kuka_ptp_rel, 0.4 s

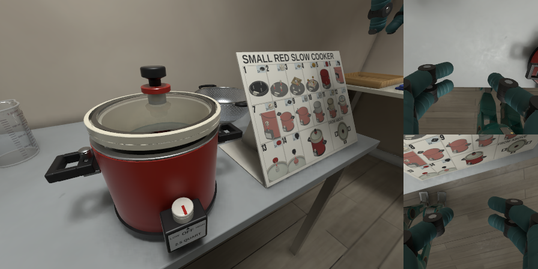R joints 100 89 -74 100 105 -98 120, 437 -380 311, -1 -5 -100, 7 -100 4, 40, tips 0 -29 146, 12 28 147, -12 28 146. L joints 107 88 -82 102 -70 93 -39, 436 351 305, -1 -1 -100, 24 -97 1, 40, tips 0 29 146, 12 -28 146, -12 -28 146. Torso joints 474. Base. Head -12 29. Camera 197 -18 273, 86 -18 -48, -20 -98 0

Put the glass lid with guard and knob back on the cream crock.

R: PTP_REL {A1 0.03, A2 -0.03, A3 0.00, A4 0.03, A5 0.00, A6 -0.02, A7 0.06}
R: GRIP(40.1)
L: PTP_REL {A1 -0.36, A2 0.98, A3 0.10, A4 -0.27, A5 -0.35, A6 0.17, A7 -1.29}
L: GRIP(39.9)
